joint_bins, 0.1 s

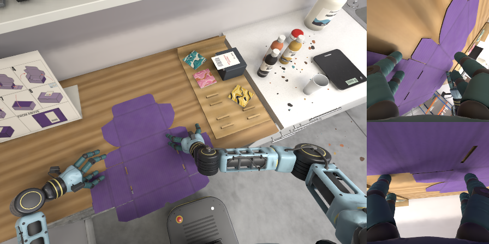R joints 44 26 -78 108 6 -75 -12, 499 -11 931, 69 14 -71, -11 99 9, 112, tips 19 -66 131, 19 66 131, -19 66 131, -19 -66 131. L joints -7 43 14 98 87 -76 131, 464 335 952, 40 -63 -67, 57 -41 71, 82, tips 19 50 131, 19 -49 131, -19 -50 131, -19 50 131. Torso joints 786. Base. Camera 272 66 1638, 37 -12 -92, -28 -96 1

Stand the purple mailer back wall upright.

128 129 128 128 128 129 128 255 128 128 128 128 128 128 128 128 128 128 128 128 128 128 128 129 128 128 129 211 128 128 128 128 128 128 128 128 128 128 128 128 128 128 128 128
